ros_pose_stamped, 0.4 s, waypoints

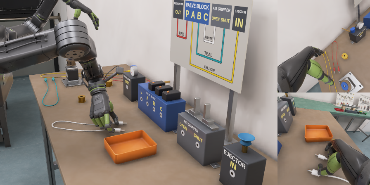R 465 -208 14, 40 -15 -90, -36 -93 0, 33, tips 15 13 115, 16 78 110, 6 43 74, -10 40 66, -21 39 59. L 430 375 286, 0 0 -100, -100 0 0, 96, tips 15 12 123, 21 -106 124, 4 -106 125, -13 -107 122, -28 -104 102. Base. Camera 302 -1130 508, 24 90 -36, 97 -26 0
right_pose: {position: {x: 0.4653, y: -0.2075, z: 0.0145}, orientation: {x: 0.960, y: -0.177, z: 0.214, w: 0.041}}
right_gripper: {position: 0.0327}
right_thumb: {thumb_x: 0.0154, thumb_y: 0.0128, thumb_z: 0.1149}
right_index: {index_x: 0.0159, index_y: 0.0776, index_z: 0.1100}
right_middle: {middle_x: 0.0059, middle_y: 0.0433, middle_z: 0.0743}
right_ring: {ring_x: -0.0102, ring_y: 0.0402, ring_z: 0.0659}
right_little: {little_x: -0.0210, little_y: 0.0391, little_z: 0.0593}
left_pose: {position: {x: 0.4300, y: 0.3749, z: 0.2860}, orientation: {x: 0.707, y: -0.707, z: 0.000, w: 0.001}}
left_gripper: {position: 0.0960}
left_thumb: {thumb_x: 0.0150, thumb_y: 0.0120, thumb_z: 0.1231}
left_index: {index_x: 0.0211, index_y: -0.1056, index_z: 0.1242}
left_middle: {middle_x: 0.0040, middle_y: -0.1062, middle_z: 0.1253}
left_ring: {ring_x: -0.0126, ring_y: -0.1069, ring_z: 0.1215}
left_little: {little_x: -0.0282, little_y: -0.1044, little_z: 0.1022}
base: {forward: 0.0000, left: 0.0000, turn_left: 0.000}

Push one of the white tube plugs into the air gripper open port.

right_pose: {position: {x: 0.4660, y: -0.2074, z: 0.0138}, orientation: {x: 0.960, y: -0.177, z: 0.214, w: 0.041}}
right_gripper: {position: 0.0253}
right_thumb: {thumb_x: 0.0160, thumb_y: 0.0189, thumb_z: 0.1059}
right_index: {index_x: 0.0163, index_y: 0.0746, index_z: 0.1072}
right_middle: {middle_x: 0.0058, middle_y: 0.0434, middle_z: 0.0743}
right_ring: {ring_x: -0.0102, ring_y: 0.0402, ring_z: 0.0662}
right_little: {little_x: -0.0206, little_y: 0.0391, little_z: 0.0595}
left_pose: {position: {x: 0.4299, y: 0.3750, z: 0.2860}, orientation: {x: 0.707, y: -0.707, z: 0.000, w: 0.001}}
